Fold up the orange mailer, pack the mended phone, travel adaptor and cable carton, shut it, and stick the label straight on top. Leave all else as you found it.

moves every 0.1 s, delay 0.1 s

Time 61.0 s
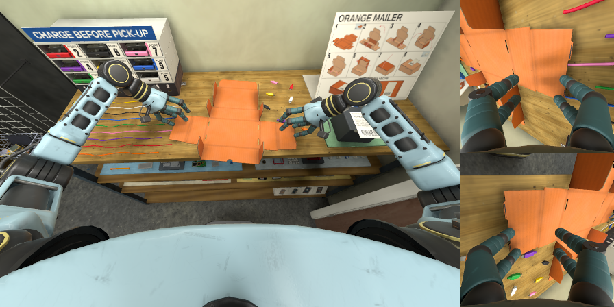C562 R553611340448584516415447499060t519458631i519535631m481536631r481464631e614579263 L450611351554584507416553515061t518542632i519465631m481465631r481536631e394579277

R486489501499502486500t500511500 L514489498501498514500t501489499
R483490501499503483500t500512500 L517490498501497517500t501488499
R482491501499503482500t500513499 L519491498502497518500t501487499
R482492501499503484500t499514499 L518492498502497516500t500486499
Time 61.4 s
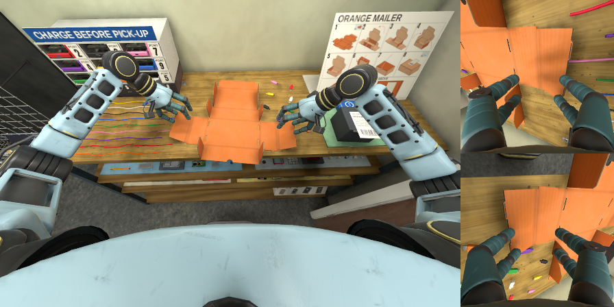C562 R550608340461591515408461501060t519459631i519535631m481536631r481464631e611578270 L453608351541591509409539514060t519541631i519465631m481465631r481536631e395575281

R485493501500502490500t499515499 L514494498502498510500t500486500
R489495500t500515499 L510496498t500486500
Rt500514499 Lt500486500
Rt500513499
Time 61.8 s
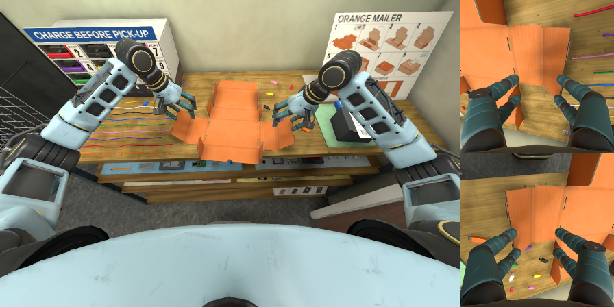C561 R547605341477596515403476504056t518463631i519535631m481536631r481464631e606578278 L457605352525596512404524512056t518537631i519465631m481465631r481536631e399573286

hold
R497503500
hold
Rt500508499 Lt501492499
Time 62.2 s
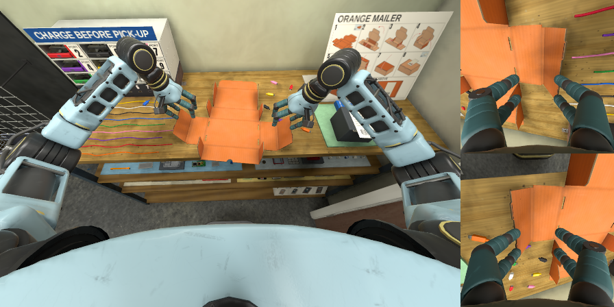C561 R546605341477596515403476504051t518467631i519535631m481536631r481464631e606578278 L457604352525596512404524512052t518533631i519465631m481465631r481536631e399573286

Rt500507500 Lt501493499
R498502500500501501500t500506500 L502503499500499499500
R502499499500501498500 L499499499500499502500t500494499
R507498499500502495500t501505500 L494499498500498505500t500495500
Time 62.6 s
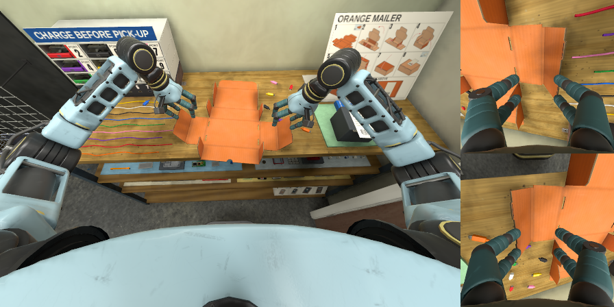C561 R546605341477596515403476504051t518467631i519535631m481536631r481464631e606578279 L457604352525596512404523512052t519533631i519465631m481465631r481536631e399573286

R513501498500502491500t501503500 L488502493501498509500
R517507497500502489500t500495500 L482508491501498511500t500504501
R519516496499502489500t500493500 L481516492502498511500t500507500
R517525496496501491500 L482525494498499509500t500507500
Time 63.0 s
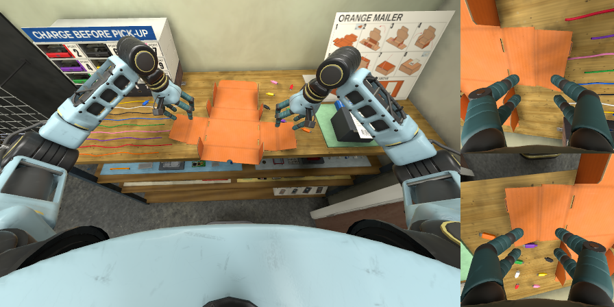C562 R550605340486598515401485506048t519471631i519535631m481536631r481464631e606577278 L454605350516598513402515511048t519529631i519465631m481465631r481536631e398572285

R513536492489501495500t500497500 L485535493490500506500
R507538490486501497500 L491538491486500505500
R500531492488501495500 L499531492489500507500
R495519496494500493500t500501500i500499500m500499500r500501500 L505519495495500508500t500498500i500503500m500503500r500497500
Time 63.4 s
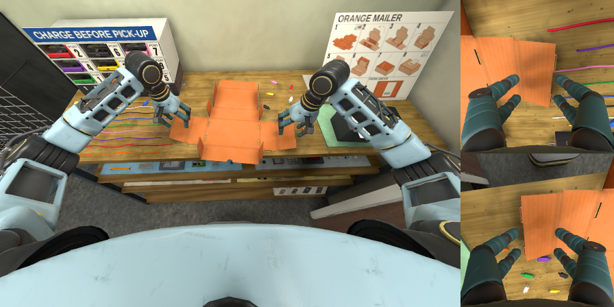C562 R555616338494600505401493508053t519465631i519535631m481536631r481464631e606578278 L448616348508600505401507509054t519535631i519465631m481465631r481536631e399574285

R492508498498500494500 L507508497499500507500t500494499i500508499m500508499r500492499
R493502499500500495500i500498500m500498500r500502500 L506502498500500505500t500499500i500502500m500502500r500498500
R493501499499500494500t500508499i500489499m500489499r500512499 L506501498500500506500t500495499i500509499m500508499r500492499
R492500500499500489500t500514498i500482497m500481497r500521497e488494517 L507500498501500511500
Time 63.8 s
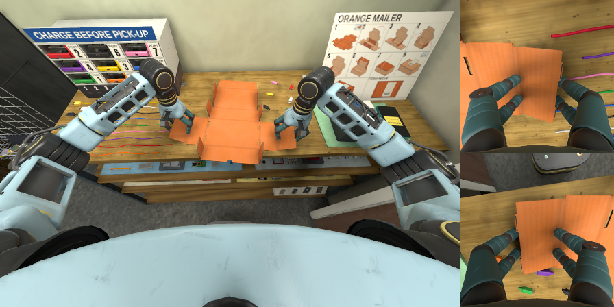C562 R553620338500600500400500509050t519466631i519532630m481533630r481465631e602580281 L450620347500600500400500509048t519532630i519468630m481468630r481532631e402575287

R490499500498500481500t500519495i500473492m500472492r500530491e482487526 L509498498502500519500
R489497500498500475500t500518494i500473490m500472490r500529489e475481534 L511497498502500525500t500497500e527487522
R488497501497499471500t500511497i500479493m500479493r500518494e467479537 L514498498502500529500t500497500i500506499m500506499r500493499e533479526
R487496501498499472500i500487497m500488497r500507499e465474537 L515499498503500528500t500498501i500504500m500504500r500496500e535476526
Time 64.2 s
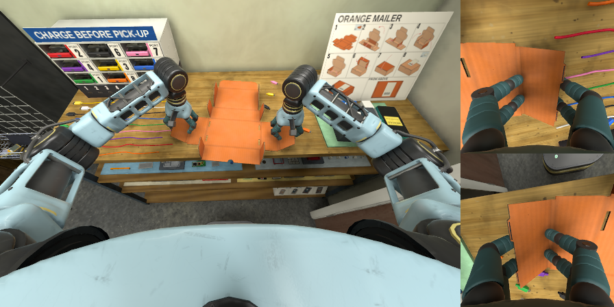C561 R550619338517599498402517509015t519485626i519516627m481516627r481488626e597577288 L453619346483599502402483508043t519530630i519471630m481471630r481530630e408573292

R484497502498500478500t500489506i500512505m500512505r500484507e466474531 L518500498502500523500t500498500e534479522
R482498502499500486500t500491506i500512506m500512506r500488506e472478524 L520502498502500515500t500497499i500503500m500503500r500494499e530484516
R481498502500500495500t500492504i500513505m500512505r500489504e480485515 L520501498501500505500t500491499i500506500m500506500r500488498e521488511
R484498500501500502500i500500502m500501502r500497501e491489508 L517499497500501498500t500490499i500505500m500504500r500486498e510491506
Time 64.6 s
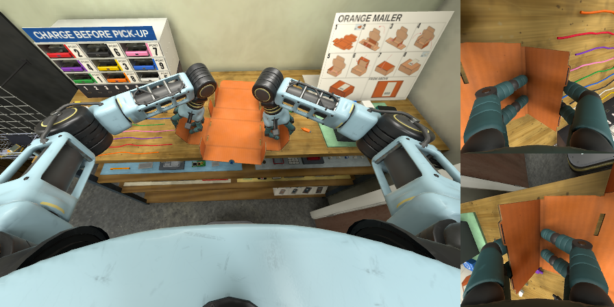C562 R546618338542590496410543508018t519481630i519515629m481515629r481481630e586569298 L457618346457590504410457507034t519529630i519479629m481479629r481529630e418566299

R490495500501500507500i500498501m500498501r500501500e503491502 L510496498499501493500t500490498i500506499m500506499r500487497e498491501
R495493499501500509500i500497501m500497501r500502499e509491499 L504494498499500492500t500491499i500509498m500509498r500488498e492491499
R499493499i500496500m500496500e509491498 L500494499499500493500t500492498i500510497m500511497r500487496e492491500
Ri500495500m500496500e506491500 L499496499500500496500t500492498i500510497m500510497r500486496e495492500
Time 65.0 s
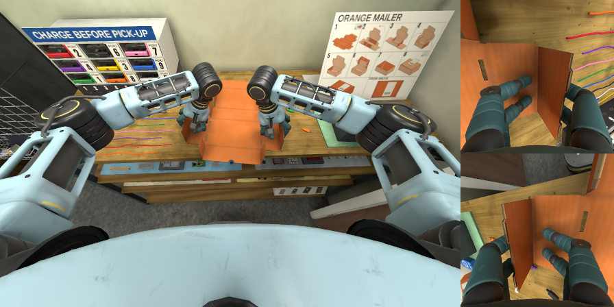C562 R542617338539592496408539508023t519476632i519515631m481515631r481476632e585565299 L461617345461592504408461508017t519519629i519486628m481485628r481518629e419563300

R501498499i500495500m500495500r500502499 L499498499t500491498i500510497m500510497r500486495
Ri500495500e502492501 L500498499t500492498i500509497m500508497r500486495
R500499499i500495500m500496500 L500498499t500492498i500508497m500508497r500486495
R501497500500499501500i500495500m500496500r500501500e501489502 L500496499t500492498i500509497m500509497r500485495
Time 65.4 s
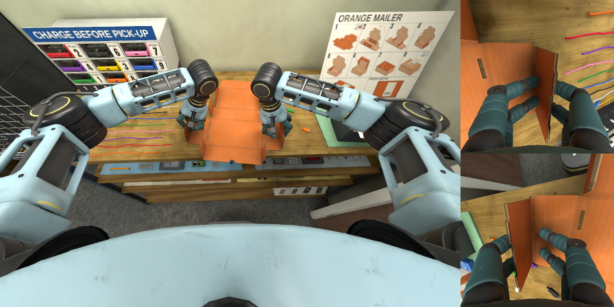C562 R543616338536593497407537508018t519476632i519510631m481510631r481475631e587562299 L461617345464593503407464508000t519511628i519496625m481495625r481510628e417561300

R503492503500498502500i500496500m500496500e503484502 L500492499500499499500t500492497i500510495m500510495r500484493
R503486507500497503500i500499500e503479502 L501486499500497498500t500491496i500512494m500512494r500484492e500488503
R500480509500496502500t500509497i500491495m500491495r500512496e500476504 L505482498500496498500i500513493m500513493r500483491e503483504
R496478511500496501500t500517494i500481488m500481489r500524491e494477506 L509479498500496499500t500490496i500514492m500514492r500482490e509478507
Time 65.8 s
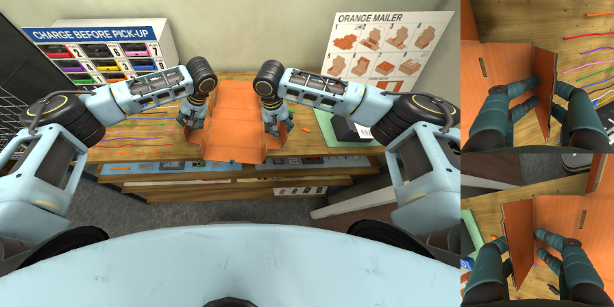C562 R543615339535594497407535506013t519476632i519505631m481506631r481475632e589558300 L461615345465594503407465507000t519510628i519496626m481495626r481509629e417559300

R492478510500496499500t500522490i500473481m500474482r500532485e488480508 L514479498500496501500t500489495i500515491m500515491r500480489e514478507
R489480510500496498500t500516493i500480486m500481487r500525489e484481509 L517480498500496502500i500516491m500516491e521477509
R486482510500496498500m500483488r500523489e480482510 L520482499500496503500t500488495i500517490m500517490r500478488e522478507
R487486510500495498500e482486508 L519486499500496503500e523480507
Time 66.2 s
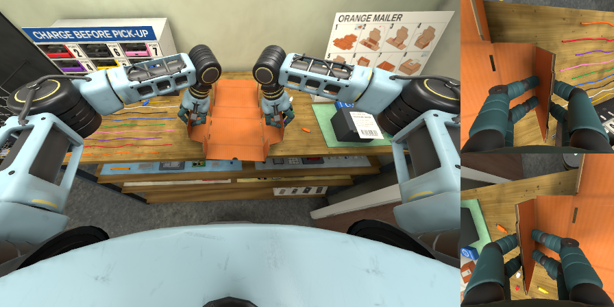C562 R542608343536593499407536502000t519484629i519497626m481497626r481484629e586550302 L464608345465593501407464502000t519510628i519496626m481496626r481509629e420552302

R492491510501495498500 L514491499500496502500e519486504
R501497508501496504500t500509496i500488492m500489493r500514494 L504497499500497495500t500493497i500511494m500511494r500486493e500493500
R513503505500498517500t500501500i500498499m500498499r500502499 L490503499500498482500t500499499i500502499m500502499r500498499e467500491
R521507502499499530500t500498500i500502500m500502500r500498500 L479507499501499469500t500502500i500498500m500498500r500502500
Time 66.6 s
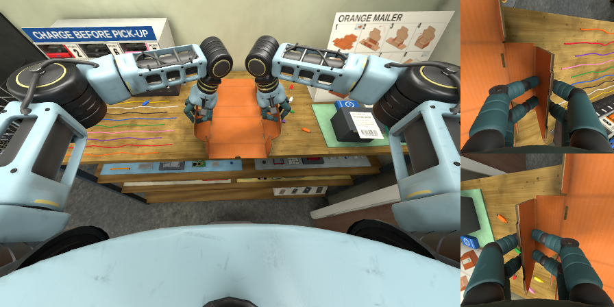C562 R539604347537593501407537497000t519484629i519498627m481497626r481484629e582547303 L469605345463593499407463498000t519510629i519496626m481496626r481509629e425546303

R526510500499500538500t500497500i500504500m500504500r500497500 L473510498501500462500t500504500i500497500m500496500r500503500
R526505500499500538500t500492500i500513501m500513501r500493500 L474505498501500463500t500508500i500490501m500490501r500508500
R522491500500500529500t500477501i500536503m500535504r500478501 L478491498501500471500t500523501i500473503m500474503r500524501
R516476500500500519500i500534503m500534504r500478501 L484476499501500481500t500522502i500472504m500473504r500524502
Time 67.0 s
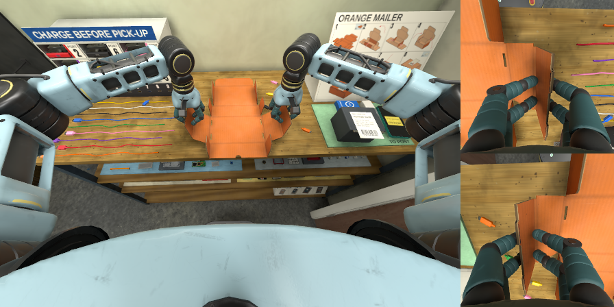C562 R546607348500600499400500496006t519480629i519502627m481502627r481480629e600551293 L463607345500600500400500497007t519515629i519492627m481491627r481514629e404550295

R512464500t500489501i500525502r500484501 L488464499501500490500t500516502i500478503m500478503
R504461502500500504500t500512501i500497501m500497501r500512501 L496461496503500496500t500489501i500502502m500502502r500492501
R490467508499500502500t500513501i500489501m500489501r500513501e489488511 L510468489509500499500t500488500i500512500m500512500r500488500
R475480518498500502500t500512500m500488500r500512500e475491522 L524480478516500501500t500488500i500512500m500512500r500488500
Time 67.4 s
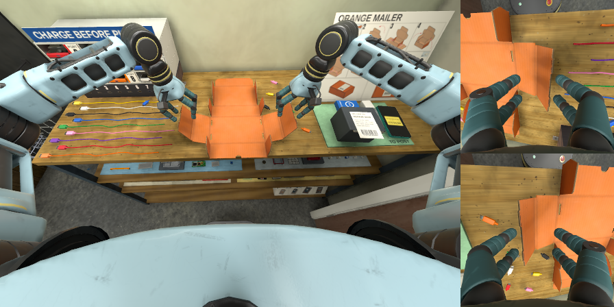C562 R550598348483599500402483496052t519464631i519532631m481532631r481463631e606550288 L459598345517599502402517497049t519533631i519467631m481467631r481534631e396549289

R465493533498500503500i500495500m500494500r500508500e460495532 L534494463523500501500t500494500i500506500m500506500r500494500e495496496
R461504545498500503500t500506500i500496500m500496500 L538505450527500501500t500498499i500502499m500502499r500497499e489498491
R460510552498500503500t500505500m500498500r500506500 L539512442528500500500t500493498i500511497m500511497r500488497
R463516548t500504499i500493498m500494498r500506498 L536517445525501499500t500497499i500503499m500503499r500496499
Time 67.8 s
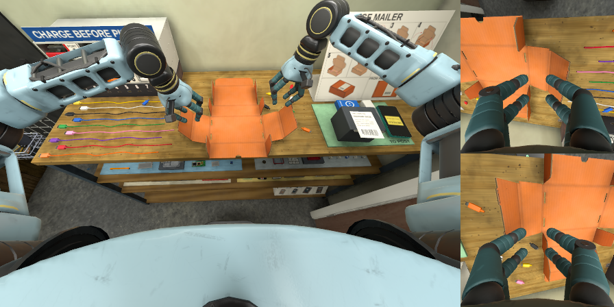C562 R540593358480598496402480497028t519477631i519522631m481520631r481476632e595547297 L468593335515596525401515501026t519520631i519479631m481479631r481522631e393547286

R473523534t500502500i500499500m500499500r500503500 L526522460516501499500t500494499i500509498m500509498r500491498
R485526519 L516524476t500502501i500497501m500497501r500503501
R494519508 L507517489
Rm500501500
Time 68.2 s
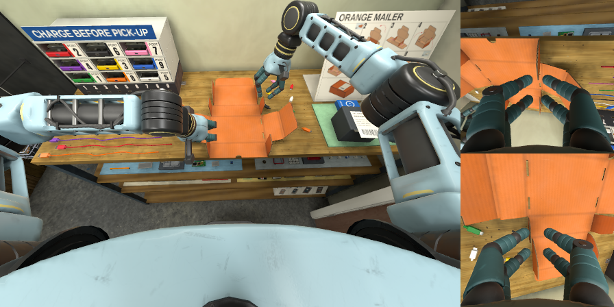C562 R530599371478597495403478497021t519481631i519518631m481518631r481481631e577549305 L478600322515588546401515504014t519515630i519485629m481486629r481514630e394550287

hold
Lm500499501
L500500499
R501501499 L500501499
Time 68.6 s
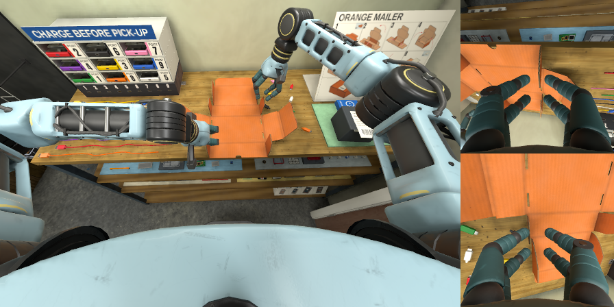C562 R530602372478598496402478497022t519481631i519519631m481519631r481481631e576550305 L479602321515588546401515505021t519519631i519481631m481481631r481519631e394551288

R503511498 L502512499
R505525497t500504500i500496500m500497500r500505500 L504525498t500497500i500502500m500504500r500497500
R505529496500500501500t500505500i500495500m500495500r500506500 L504529497t500496500i500504500m500505500r500496500
R503525497t500506500i500495500r500506500 L503524498t500496500m500505500r500496500
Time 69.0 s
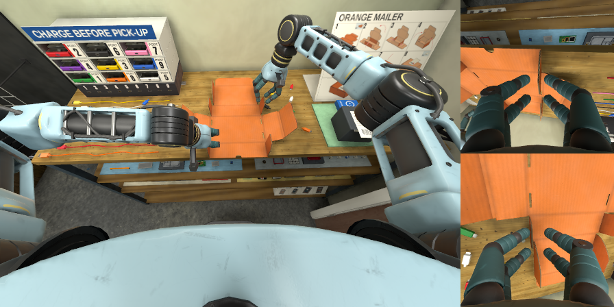C562 R531606372478598496402478497018t519483631i519518631m481518631r481483632e577552305 L479607320515588545401515505019t519517631i519482631m481483631r481518631e395553288

R501514498t500506500i500495500m500495500r500506500 L501515498t500496500i500504500m500505500r500496500
Rt500506500i500495500m500495500r500506500 Lt500496500i500504500m500505500r500496500
Rt500506500i500495500m500495500r500506500 L500502498t500496500m500505500r500496500
Rt500506500i500495500m500495500r500506500 Lt500495500i500504501m500505500r500496500
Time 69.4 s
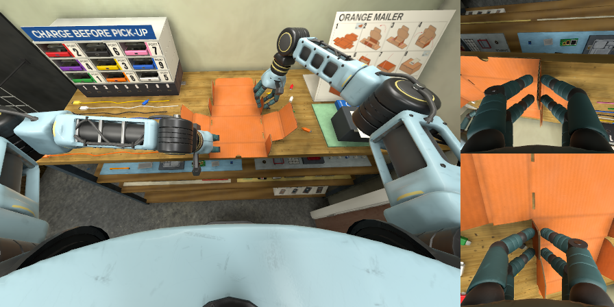C562 R531612371477597496403477497005t519490631i519512631m481512631r481490632e578555305 L480612320515588545401515505009t519512631i519487631m481489631r481513631e396556288

Rt500505500i500495500m500495500r500505500 Lt500495500i500504501m500505500r500496500
Rt500503499i500497499m500497499r500504498 Lt500495500i500504500m500505500r500496500
Rt500510494i500484492m500485492r500516491 Lt500501500i500505500m500501500r500496500
Rt500518489i500473483m500474484r500527483 L500499500t500501500i500505500r500498500
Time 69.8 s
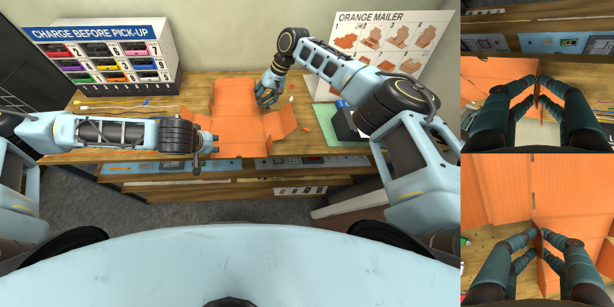C562 R531612371478597496403477497000t519493632i519509632m481509631r481493632e578555305 L480612320515588545401515505001t519508632i519491631m481492632r481509631e396556288

R500499497504500500500t500521487i500468478m500469479r500531478 L500498504492500500500t500492496i500510495m500512494r500490495
R500497494509501500500i500469479m500470480r500530479 L499495509483500499500t500483491i500520488m500524486r500479488
R501496492514501500500i500470480 L500493514472500499500t500476487i500528480m500533478r500470480
R501496490516500501500t499519489e535498484 L500492518465500499500
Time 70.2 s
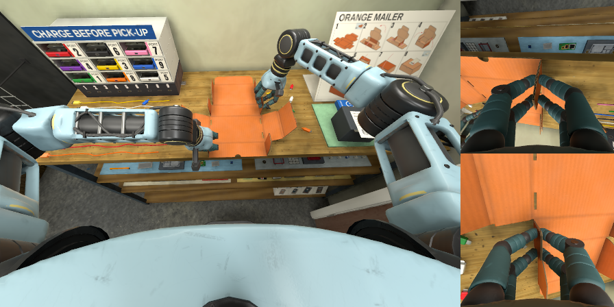C562 R531611371478598502402478496000t519495630i519508631m481508630r481495631e581555304 L480612322515592535401515503000t519507630i519494630m481493631r481507630e396555288

R501496489518500501500e534496484 L501493521460500498500t500479488
R500496488518500501500e532499482 L501494522458499498500r500473482
R499497488518500501500e529501482 L501498523457499498500
R499497488518499501500e526503482 L501501523458499498500
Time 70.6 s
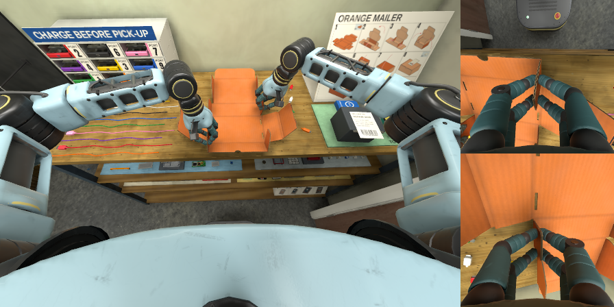C562 R532611368478595522402479492000t518495630i519508631m481508630r481494631e592555298 L479611328516598491401516496000t519507630i519494630m481494631r481506630e402554293

R500498488519499501500e525501482 L501504522459499498500
R499498488519499502500 L501506519462499498500
R499498488519499502500 L501503508481499499500
R499499488518499501500 L502498495506499500500t500482491i500524485m500528483r500476486
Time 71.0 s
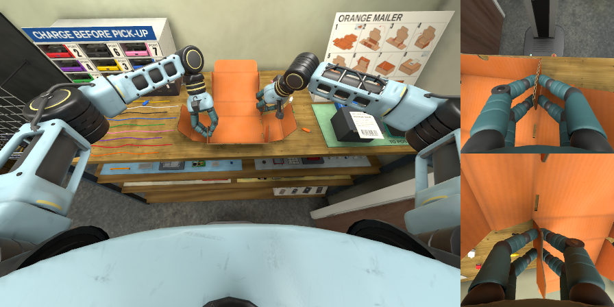C562 R532610365477588542403480488000t518495630i519508631m481507630r481494631e601555292 L479611334518583448402514488000t519507630i519494630m481494631r481506630e420558301

R499500487519499501500 L501495484527500501500t500492497i500511495m500512494r500489495
R498500486519499501500 L500494478536500501500t500501500i500499500m500499500r500501500
R498501487519499501500 L500496478536500500500t500503500i500497500m500497500r500503500
R499502489519499501500 L501497481531499500500t500499500i500500499m500501500r500500499e463489482
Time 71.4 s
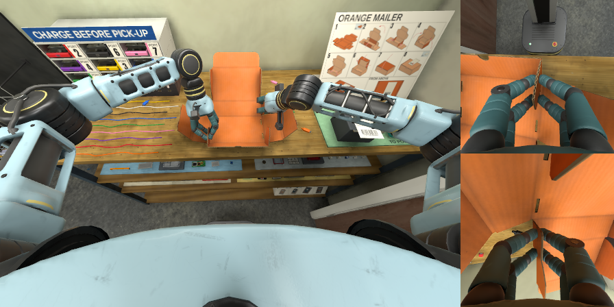C562 R532610362476577559403483483000t518495630i519508631m481507630r481494631e607557287 L479610331517595472401515493000t519509631i519493631m481491632r481508630e413556299

R500503490519500501500 L501488487522499498500t500500499i500499499m500500499r500501499e475486487
R500504490519500500500 L500474493t500505499i500493500m500493499r500506500e485486492
R500503492514500500500 L499464507504500497500t500510499i500489501m500489499r500510501e495486498
R500502495509500500500 L499462522501500496500t500509500
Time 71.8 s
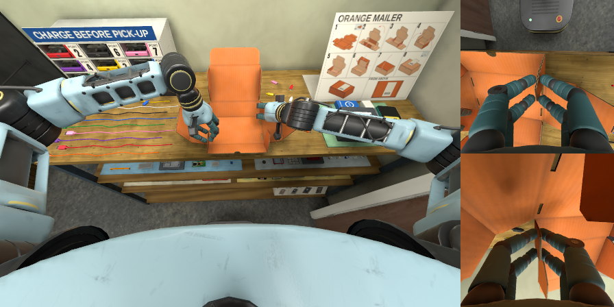C562 R531611359475563574403486479000t518495630i519508630m481507630r481495631e610561282 L480606327518598496402518496008t519513630i519489630m481487631r481511630e402552294

L498473538500500496500t500504501m500495500
L498485550500500495500m500499500r500503501
L497497557500500496500
L498504559500500496500
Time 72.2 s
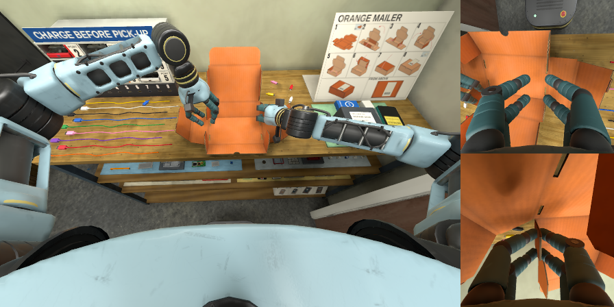C562 R531611358475559577403486479000t518495630i519508630m481507630r481495631e611563280 L479597341523597495403523496022t519519631i519481631m481481631r481518631e405549296

L498512550
L498517538
Rt500518490r500529480 L498515523
hold
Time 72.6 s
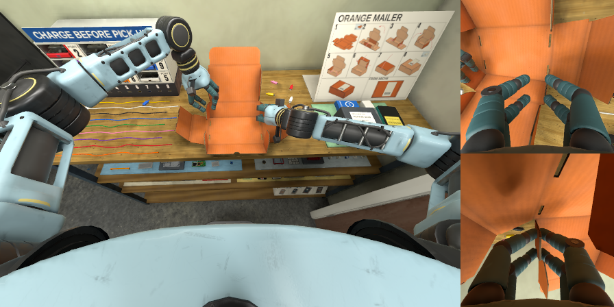C562 R531611358475559577403486479000t518495630i519508630m481507630r481495631e611563280 L479600357526596494403526496022t519519631i519481631m481481631r481519631e415551300

L499504503
hold
hold
hold
L496502498499500500500
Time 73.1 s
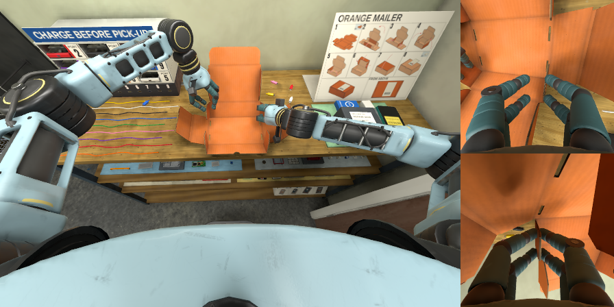C562 R531611358475559577403487479000t519495630i519508630m481507630r481494631e611563280 L478602359526597495403525496022t519519631i519481631m481481631r481519631e417552301

L494505497
L494513497498500500500e499503499
L497520498t500495500i500505500m500505500r500494500e502507500
L499522499e502508499
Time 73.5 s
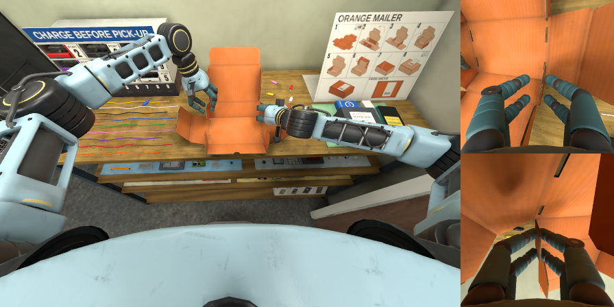C562 R531611358475559577403487479000t519495630i519508630m481507630r481494631e611563280 L477605358526596494403525496022t519519631i519481631m481481631r481519631e416553301

L500518499t500495500i500505500r500494500e502508499
L500511499t500495500i500505500m500505500r500494500e502505500
Lt500495500i500505500m500505500r500494500e502503500
Lt500494500i500505500r500494500
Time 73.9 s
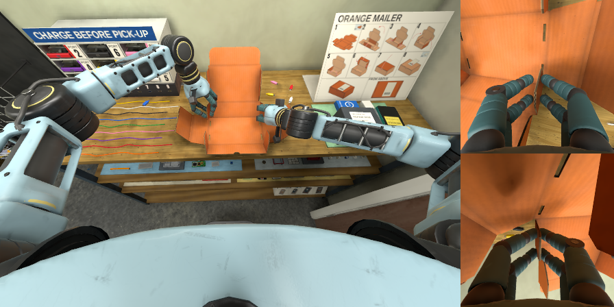C562 R531611358475559577403487479000t519495630i519508630m481507630r481494631e611563280 L477611358526596493403525495009t519512631i519487631m481487631r481511631e416555301

Lt500494500i500505500m500505500r500494500
Lt500495500i500505500m500505500r500500499
Lt500499499i500501499m500505500
Rt500518490i499470479m499470479r499529480 Lt500495497i500508496m500506497r500490496
Rt500514493i499476486m499476486r499523486 Lt500486493i500520489m500517490r500478489
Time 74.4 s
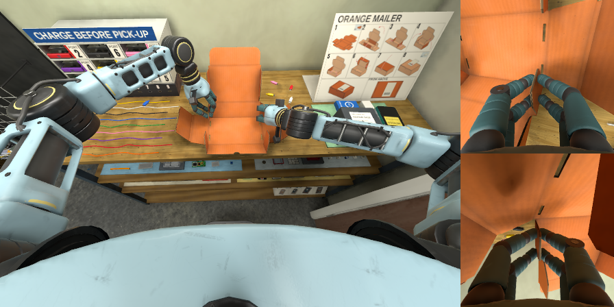C562 R531611358475559577403487479000t519495630i519508630m481507630r481494631e611563280 L477611358526596494403525496001t519508632i519490632m481492632r481509631e417556301

Rt500505498i500491496m500491496r500508496 Lt500479488i500530481m500527482r500468481
Rt500499500i500501500m500501500r500499500 Lt500479487i500532479m500529480r500468479
R500500500t500497500i500503500m500503500r500497500 Lt500480488m500530480
Rt500495500i500505500m500505500r500496500 Lr500470480
